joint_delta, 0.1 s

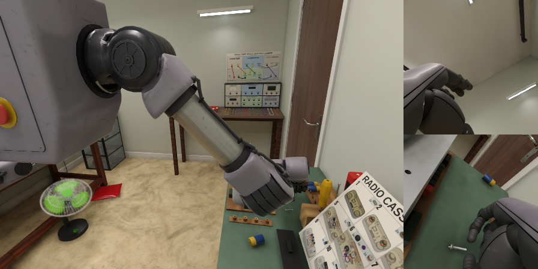R joints -3 41 72 34 -37 10, 425 -620 34, -1 -6 -100, 95 -30 0, 6, tips 15 31 109, 22 62 109, 5 43 74, -11 40 66, -27 37 59. L joints -52 10 140 10 30 0, 311 270 381, 98 -14 -16, -17 -4 -98, 96, tips 15 12 123, 26 -105 124, 5 -106 125, -16 -106 122, -40 -102 103. Torso joints 587. Base. Camera -321 -391 590, 92 17 -35, 17 -98 -4

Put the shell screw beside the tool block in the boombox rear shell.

R468497540391478677500t500500500i500500500m500500500r500500500l500500500 L500500500500500500500i500500500m500500500 B500500500
